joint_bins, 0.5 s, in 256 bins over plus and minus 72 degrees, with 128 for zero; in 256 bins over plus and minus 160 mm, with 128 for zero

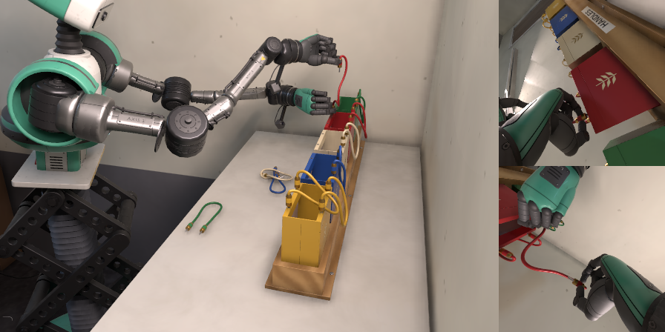R joints 80 10 -50 71 15 -42 -48, 765 -6 358, 94 -31 -11, 31 95 -1, 0, tips 19 35 107, 20 56 108, 6 45 63, -10 43 56, -22 42 50. L joints 64 18 -40 53 121 -30 -162, 786 74 191, 98 -18 -5, 18 98 -7, 0, tips 17 -35 106, 19 -56 108, 6 -45 63, -10 -43 56, -22 -41 51. Torso joints 249. Base. Camera 344 -1263 641, 11 90 -42, 99 -13 -1

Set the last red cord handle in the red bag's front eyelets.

124 129 128 132 124 129 131 1 128 128 128 128 128 128 128 128 128 128 128 128 128 128 128 117 155 121 167 128 139 147 16 128 136 130 127 120 131 128 128 128 128 128 128 128 128 128 127 128 128 128
